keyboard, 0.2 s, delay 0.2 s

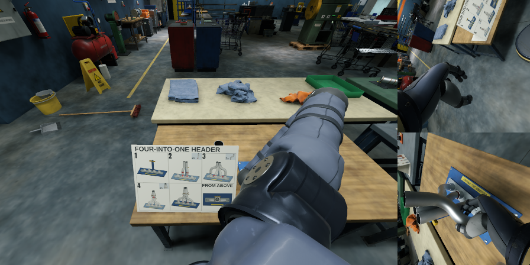R 322 560 403, 43 15 89, 54 74 -39, 25, tips 18 26 124, 25 67 126, 7 66 125, -10 43 56, -22 41 51. L -598 297 -2, -23 97 2, -53 -11 -84, 44, tips 15 -17 124, 24 -76 126, 6 -76 125, -10 -40 66, -22 -39 60. Base. Head -50 42. Camera 1449, 0 67 74, 100 0 0

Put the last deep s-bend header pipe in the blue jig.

R> f5 q2 x16 index -1 -1 -1 middle -1 1 0
